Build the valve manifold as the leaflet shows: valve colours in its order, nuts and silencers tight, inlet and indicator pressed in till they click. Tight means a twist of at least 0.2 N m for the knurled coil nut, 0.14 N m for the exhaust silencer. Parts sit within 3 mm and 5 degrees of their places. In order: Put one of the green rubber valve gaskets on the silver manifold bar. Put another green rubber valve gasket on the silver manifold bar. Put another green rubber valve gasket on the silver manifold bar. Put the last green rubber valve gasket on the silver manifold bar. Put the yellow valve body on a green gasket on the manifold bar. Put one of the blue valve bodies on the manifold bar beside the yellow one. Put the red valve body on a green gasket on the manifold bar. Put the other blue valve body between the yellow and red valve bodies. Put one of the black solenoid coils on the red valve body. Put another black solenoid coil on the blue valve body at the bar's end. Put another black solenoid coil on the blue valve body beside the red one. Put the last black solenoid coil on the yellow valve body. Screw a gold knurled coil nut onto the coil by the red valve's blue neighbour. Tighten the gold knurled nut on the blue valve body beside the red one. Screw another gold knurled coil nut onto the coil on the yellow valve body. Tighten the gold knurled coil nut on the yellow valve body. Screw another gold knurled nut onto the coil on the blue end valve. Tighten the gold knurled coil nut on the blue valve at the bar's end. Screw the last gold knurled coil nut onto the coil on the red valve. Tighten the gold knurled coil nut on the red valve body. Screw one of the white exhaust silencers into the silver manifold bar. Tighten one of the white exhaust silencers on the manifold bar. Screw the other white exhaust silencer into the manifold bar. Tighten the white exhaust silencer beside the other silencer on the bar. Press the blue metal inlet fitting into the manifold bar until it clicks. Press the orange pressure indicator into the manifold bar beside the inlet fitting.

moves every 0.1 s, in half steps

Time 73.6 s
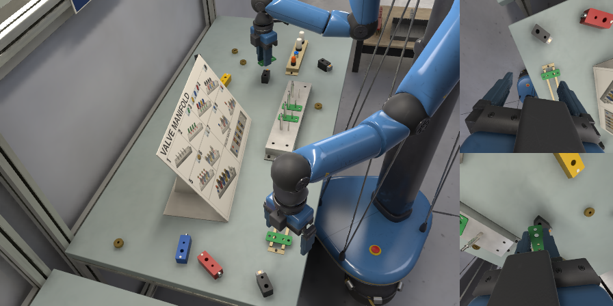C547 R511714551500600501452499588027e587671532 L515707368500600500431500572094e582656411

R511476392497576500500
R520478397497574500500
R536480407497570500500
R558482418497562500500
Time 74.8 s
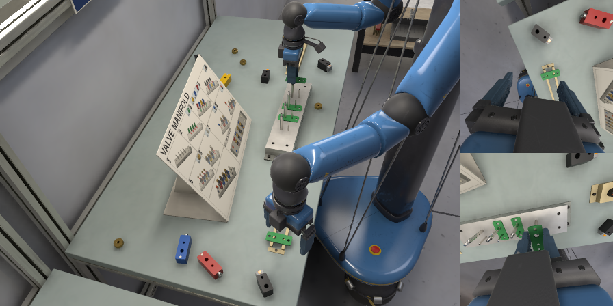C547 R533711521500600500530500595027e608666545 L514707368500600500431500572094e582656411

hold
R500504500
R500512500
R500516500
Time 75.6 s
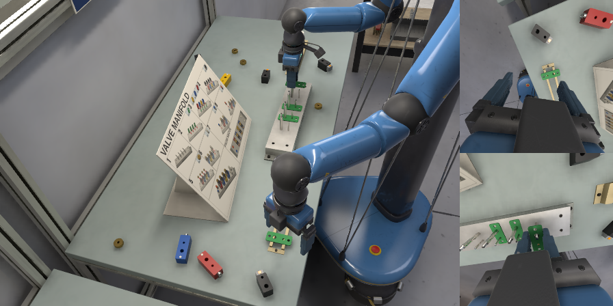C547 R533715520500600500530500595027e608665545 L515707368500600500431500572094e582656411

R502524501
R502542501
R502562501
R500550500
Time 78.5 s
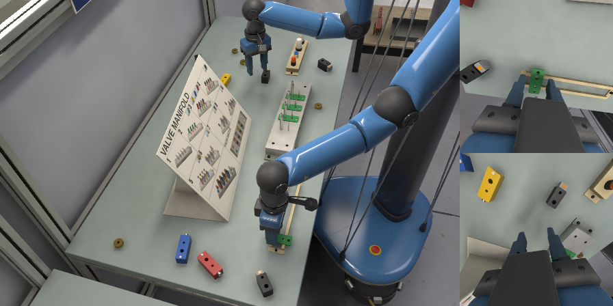C547 R501716543500600499594500534044e582671534 L508732384500600500530500595045e579656417

R413538560502572501500
R415538559502570501500
R417536559502568501500
R425532552502562501500
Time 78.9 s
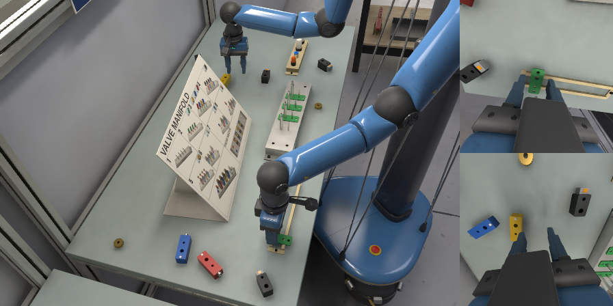C547 R483724556501600500598499482044e563670538 L508732384500600500530500595045e579656417

R439528543502550501500
R457524529502536501500
R476518516502522501500
R489510507502510501500
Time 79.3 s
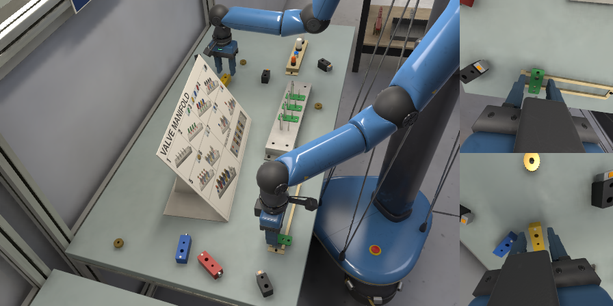C547 R475729562501600500591499459044e552668541 L508732384500600500530500595045e579656417

R496504502 L500498500
hold
hold
L502502501
L502510501
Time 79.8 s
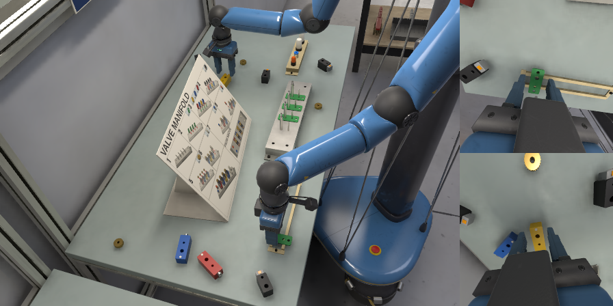C547 R474729562500600500591500459044e552667541 L508732384500600500530500595045e579656417

L502520501502500501500
L499520502
L500516500500500500460
L500508500499500502460
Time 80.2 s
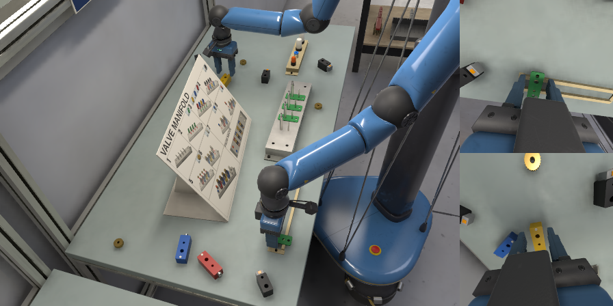C547 R474729562500600500591500459044e552667541 L508735385500600500530500595045e578656417

L500502500499500502460
hold
L500500500500500500465
hold
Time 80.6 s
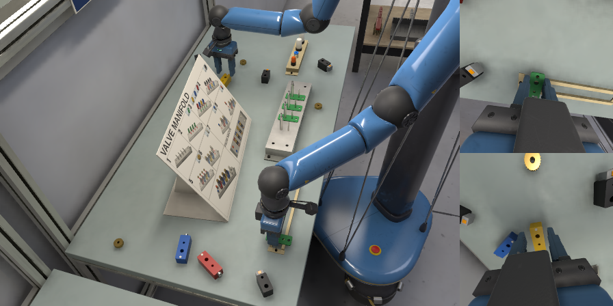C547 R474729562500600500591500459044e552667541 L508736385500600500530500595028e578656417

L500496500
L500482503
L501464511
L506446539
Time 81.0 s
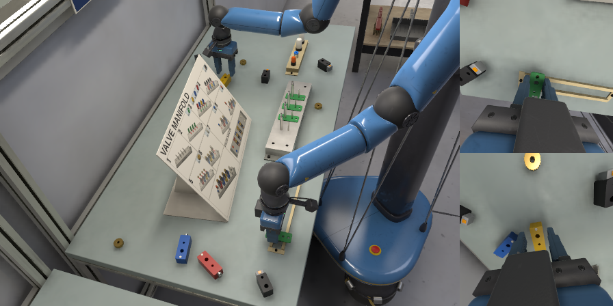C547 R474729562500600500591500459044e552667541 L508732386499600500530500595028e580657418

L511438569
L515444591
L515456604
L516466609
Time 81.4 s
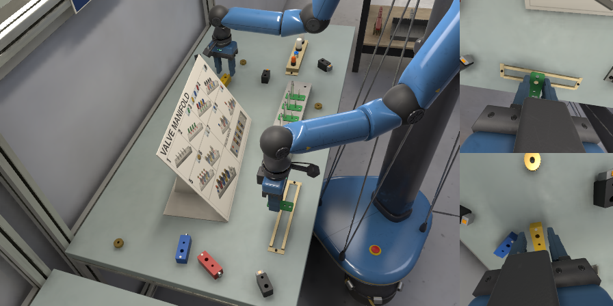C547 R474729562500600500591500459044e552667541 L510720404499600499530501595028e587663427

L514472611
L514478611
L516480612
L516482612501502498500
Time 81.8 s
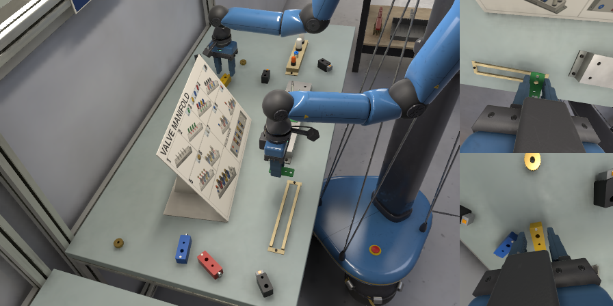C547 R474729562500600500591500459044e552667541 L513715428499600499530501595028e593666435

L516484615
L516484615
L515484614
L515486614
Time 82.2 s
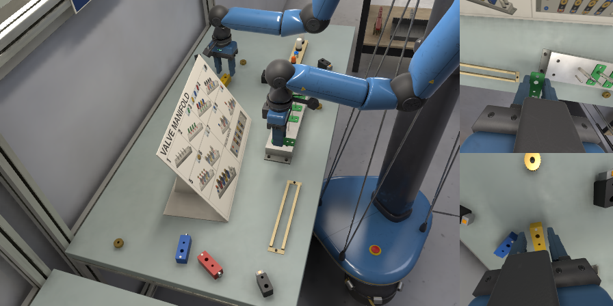C547 R474729562500600500591500459044e552667541 L517711453500600499530501595028e595666442

L514490611
L512492604
L511496590
L508504562
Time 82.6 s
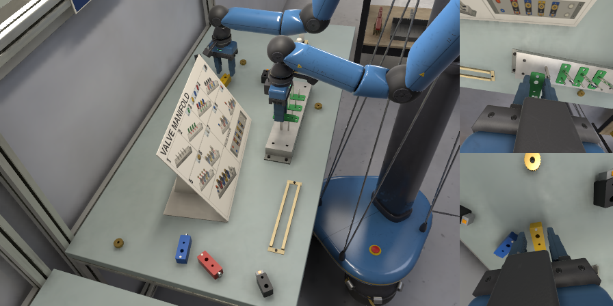C547 R474729562500600500591500459044e552667541 L519709476500600499531501595028e593665449

L505508535
L503506515
hold
hold
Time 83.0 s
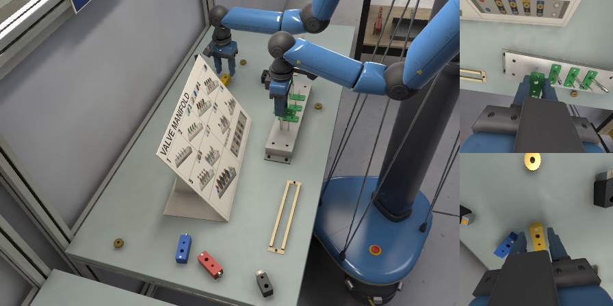C547 R474729562500600500591500459044e552667541 L520711480500600500530500595028e593665451

hold
L500508500
L501516498502498501500
L501520498
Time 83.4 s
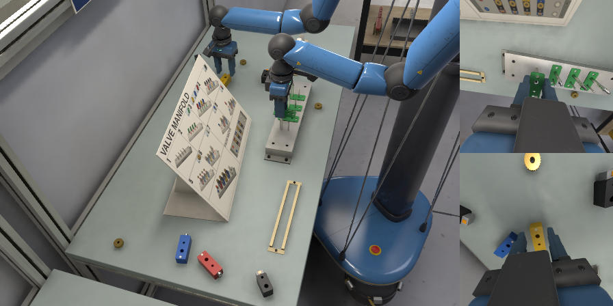C547 R474729562500600500591500459044e552667541 L520712480500600500530500595028e594665450

L500518500
L500512500
L502512501
L502520501
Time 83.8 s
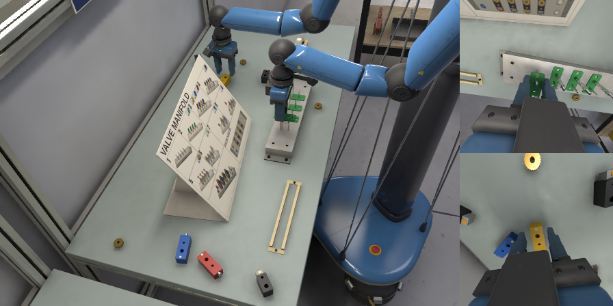C547 R474729562500600500591500459044e552667541 L520716480499600501530500596028e594665450

L500530500
L500548500
L500550500
L500542500
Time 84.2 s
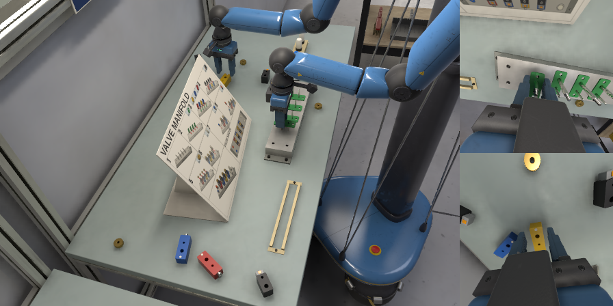C547 R474730562500600500591500459044e552668541 L520724480500600500530500596028e594666450

L500534500
L500522500
L500514500
L500508500
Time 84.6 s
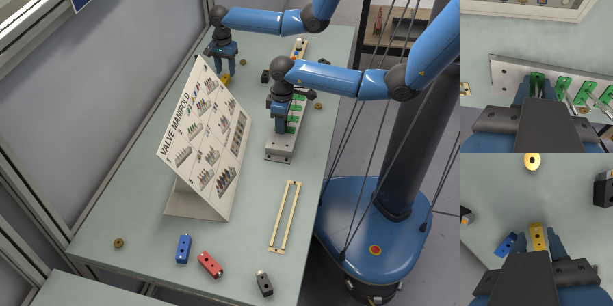C547 R475729562500600500591500459044e552667541 L520729480499600501530500596028e594665450

R500500500
hold
hold
L500500500500500500510
hold
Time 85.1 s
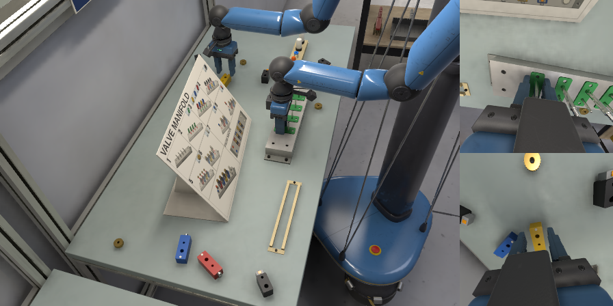C547 R475729562500600500591500459044e552667541 L520730480500600500530500596028e594665450

hold
hold
hold
hold
L500490500
